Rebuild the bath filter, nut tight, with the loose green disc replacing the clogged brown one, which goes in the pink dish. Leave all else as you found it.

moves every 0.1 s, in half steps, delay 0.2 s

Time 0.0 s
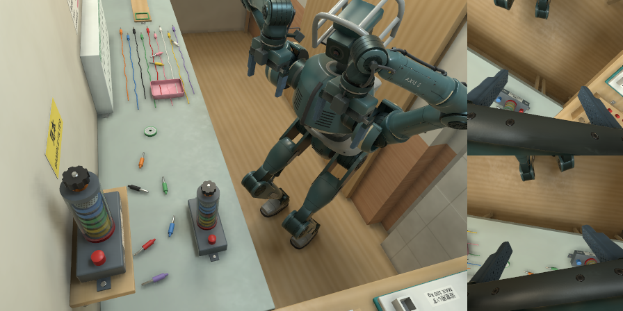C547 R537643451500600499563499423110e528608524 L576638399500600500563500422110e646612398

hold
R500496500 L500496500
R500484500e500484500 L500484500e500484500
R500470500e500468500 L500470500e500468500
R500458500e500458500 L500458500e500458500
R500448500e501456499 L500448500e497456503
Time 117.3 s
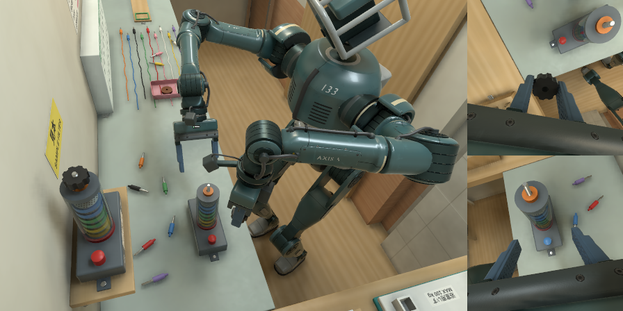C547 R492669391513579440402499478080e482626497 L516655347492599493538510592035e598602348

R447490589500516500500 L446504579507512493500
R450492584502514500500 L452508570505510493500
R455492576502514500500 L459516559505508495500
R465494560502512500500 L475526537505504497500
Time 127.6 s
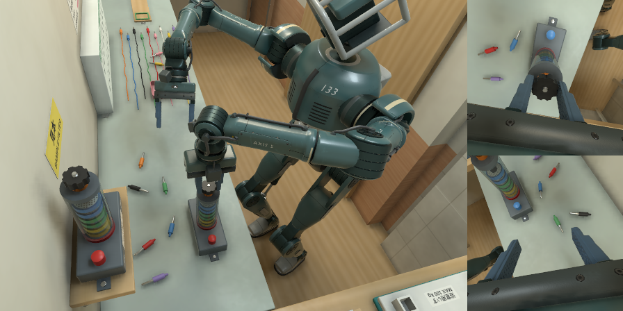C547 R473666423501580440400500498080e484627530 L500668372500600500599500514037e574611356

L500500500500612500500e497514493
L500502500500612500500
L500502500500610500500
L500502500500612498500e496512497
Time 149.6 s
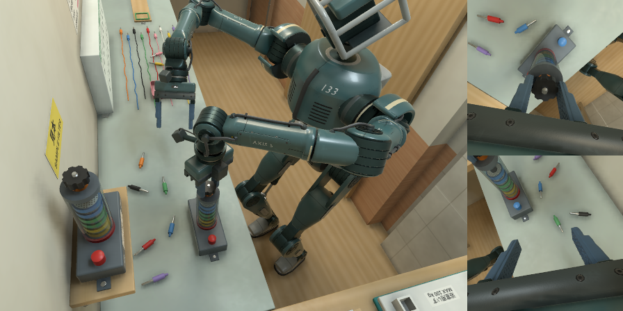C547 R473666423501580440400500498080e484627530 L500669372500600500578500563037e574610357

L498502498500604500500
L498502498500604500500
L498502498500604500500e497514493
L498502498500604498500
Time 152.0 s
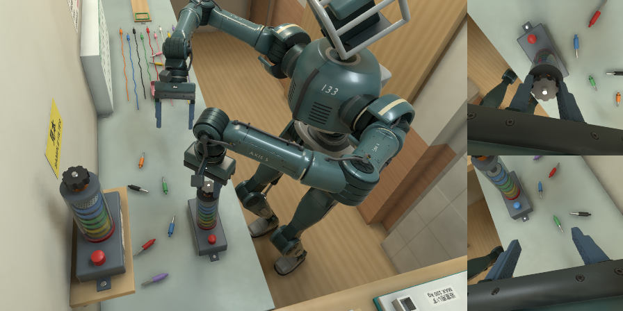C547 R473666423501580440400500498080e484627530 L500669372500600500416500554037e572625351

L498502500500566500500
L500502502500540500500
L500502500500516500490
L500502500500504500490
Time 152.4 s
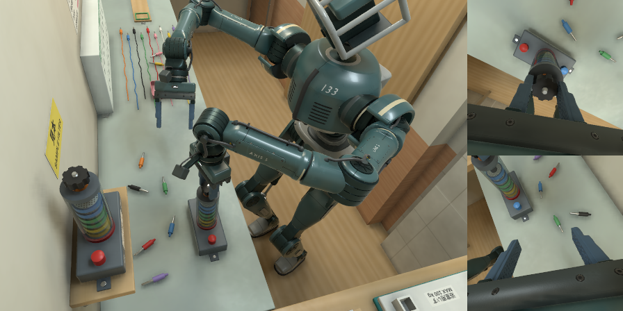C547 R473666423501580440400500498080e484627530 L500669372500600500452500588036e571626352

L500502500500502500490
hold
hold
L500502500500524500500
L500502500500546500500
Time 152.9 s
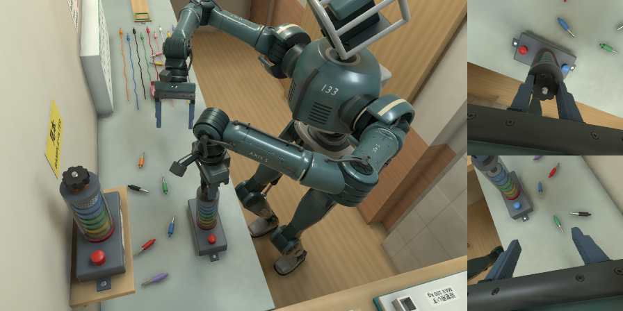C547 R473666423501580440400500498080e484627530 L500669372500600500458500591034e571626351

L500502500500556500500
L500502500500554500500e496500501
L500502500500536500500
hold
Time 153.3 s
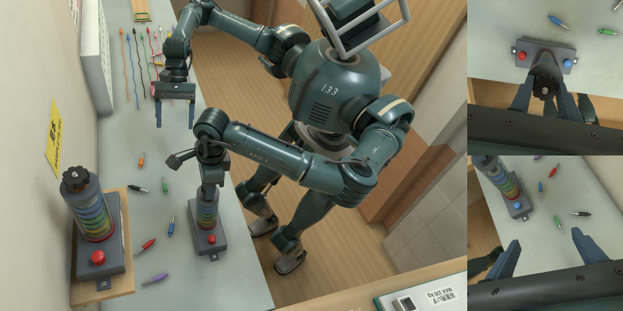C547 R473666423501580440400500498080e484627530 L500669372500600500485500599035e571627351

hold
L500500500500504500516
L500498500500500500523
L500482500
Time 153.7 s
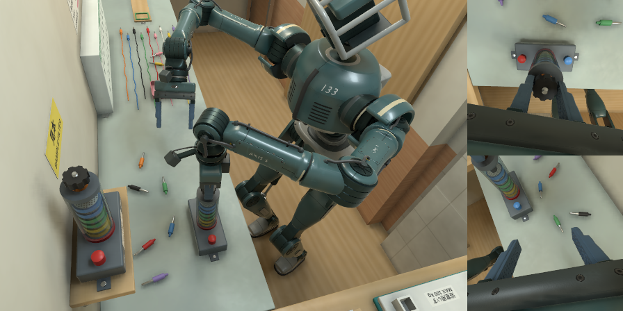C547 R473666423501580440400500498080e484627530 L500669372500600500494500600035e571627351

L500462500500500500524
L505448497500498500500
L510444489500492500510
L520458473500482500500
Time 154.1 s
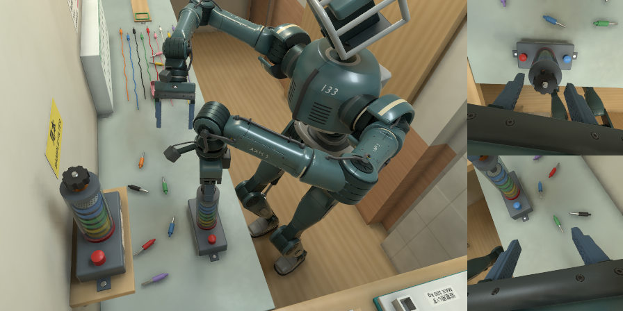C547 R473666423501580440400500498080e484627530 L500664372500600500493500600067e571625352

L530478458500474500503e533486480
L533492450500470500500
L535496450500468500500
L535498451500468500500
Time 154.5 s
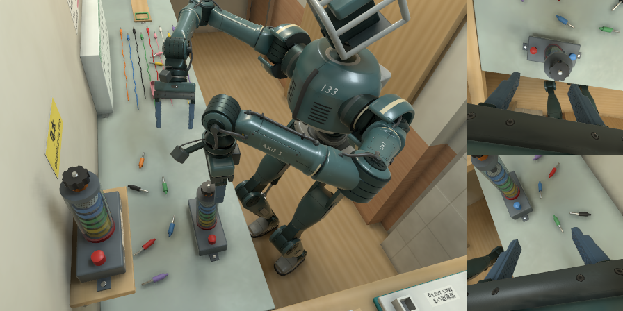C547 R473666423501580440400500498080e484627530 L505656365499600500478500598076e575621350

L533498452500470500504
L528498460500476500500
L522498471500480500500
L512498484
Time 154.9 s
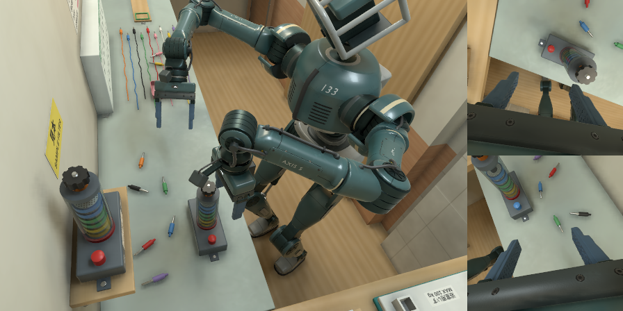C547 R473666423501580440400500498080e484627530 L512656355499600500457499590080e583622345

hold
hold
hold
hold
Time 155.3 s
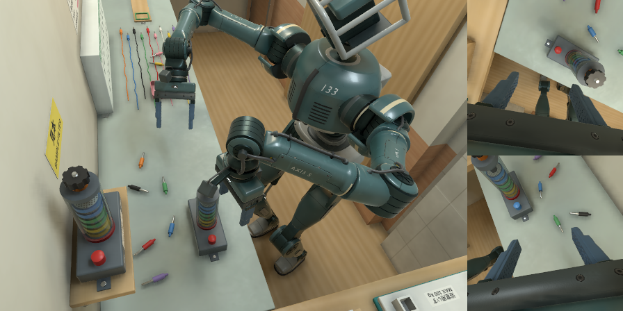C547 R473666423501580440400500498080e484627530 L514655351499600500451499587080e586622343

hold
hold
hold
hold
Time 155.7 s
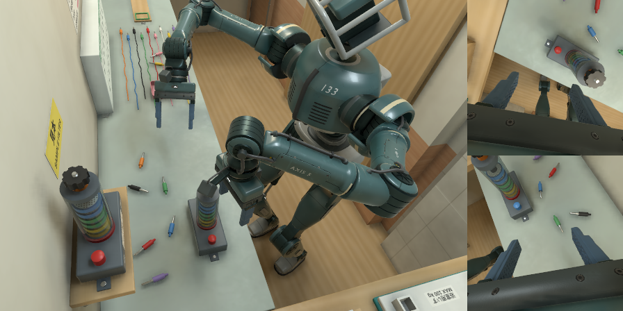C547 R473666423501580440400500498080e484627530 L514655351499600500451499587080e586622343

hold
hold
hold
hold
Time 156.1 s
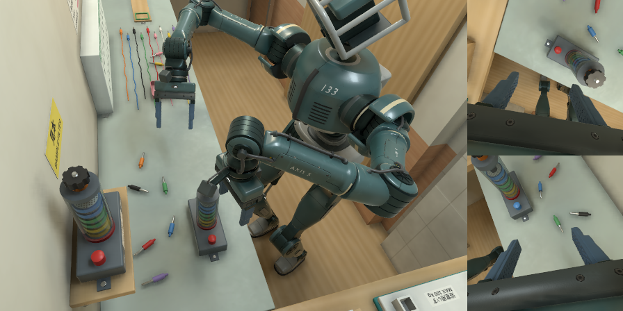C547 R473666423501580440400500498080e484627530 L514655351499600500451499587080e586622343

done
